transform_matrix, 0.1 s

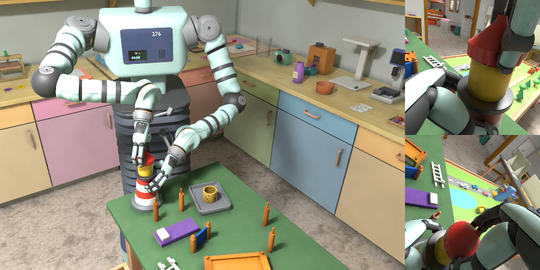R 448 -65 922, 0 0 -100, 90 -43 0, 50, tips 13 8 105, 17 72 105, 2 68 105. L 451 -59 832, 0 -82 -57, -100 0 0, 55, tips 15 -5 105, 18 -71 105, 4 -73 105. Base. Camera 1353 -95 1512, -85 20 -49, 23 97 1
right matrix: 0.431 0.902 0.000 0.448 0.902 -0.431 -0.001 -0.065 -0.001 0.000 -1.000 0.922; gripper: 0.050; thumb: 0.013 0.008 0.105; index: 0.017 0.072 0.105; middle: 0.002 0.068 0.105
left matrix: -0.002 -1.000 0.000 0.451 -0.570 0.002 -0.822 -0.059 0.822 -0.002 -0.570 0.832; gripper: 0.055; thumb: 0.015 -0.005 0.105; index: 0.018 -0.071 0.105; middle: 0.004 -0.073 0.105
base: 0.000 0.000 0.000

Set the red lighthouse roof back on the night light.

right matrix: 0.291 0.957 -0.002 0.452 0.957 -0.291 0.000 -0.060 0.000 -0.002 -1.000 0.921; gripper: 0.053; thumb: 0.014 0.006 0.105; index: 0.017 0.074 0.105; middle: 0.002 0.070 0.105
left matrix: 0.000 -1.000 0.001 0.453 -0.571 -0.001 -0.821 -0.056 0.821 -0.001 -0.571 0.831; gripper: 0.040; thumb: 0.016 -0.049 0.093; index: 0.017 -0.044 0.100; middle: 0.004 -0.057 0.102
